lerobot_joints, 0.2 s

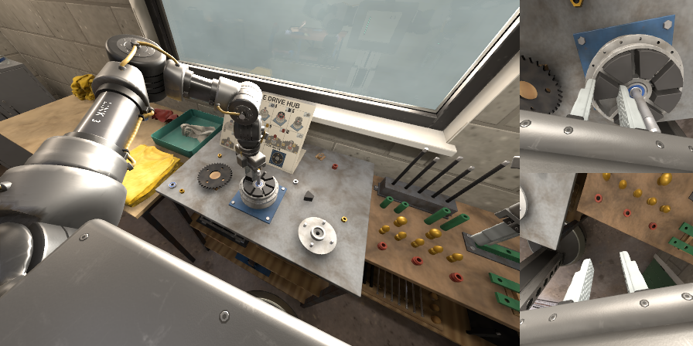R joints 135 50 -125 123 -76 23 124, 430 -360 251, 0 0 -100, 54 -84 0, 39. L joints 104 29 -116 107 -69 7 138, 508 224 106, 0 0 -100, -46 -89 0, 32. Torso joints 763. Base. Head 22 49. Camera 123 30 606, 61 25 -75, 38 -92 0
{"right_j1.pos": 134.7, "right_j2.pos": 50.5, "right_j3.pos": -125.0, "right_j4.pos": 123.4, "right_j5.pos": -76.4, "right_j6.pos": 23.0, "right_j7.pos": 124.2, "right_grip.pos": 35, "left_j1.pos": 104.5, "left_j2.pos": 29.5, "left_j3.pos": -115.6, "left_j4.pos": 106.7, "left_j5.pos": -68.8, "left_j6.pos": 6.9, "left_j7.pos": 138.3, "left_grip.pos": 29, "t1.pos": 762.9, "forward.pos": 0.0, "left.pos": 0.0, "turn_left.pos": 0.0, "pan.pos": 22.4, "tilt.pos": 48.8}

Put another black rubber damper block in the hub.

{"right_j1.pos": 134.7, "right_j2.pos": 50.5, "right_j3.pos": -125.0, "right_j4.pos": 123.4, "right_j5.pos": -76.4, "right_j6.pos": 23.0, "right_j7.pos": 124.2, "right_grip.pos": 35, "left_j1.pos": 104.4, "left_j2.pos": 29.5, "left_j3.pos": -115.6, "left_j4.pos": 106.8, "left_j5.pos": -68.8, "left_j6.pos": 6.8, "left_j7.pos": 138.9, "left_grip.pos": 42, "t1.pos": 762.9, "forward.pos": 0.0, "left.pos": 0.0, "turn_left.pos": 0.0, "pan.pos": 22.4, "tilt.pos": 48.8}
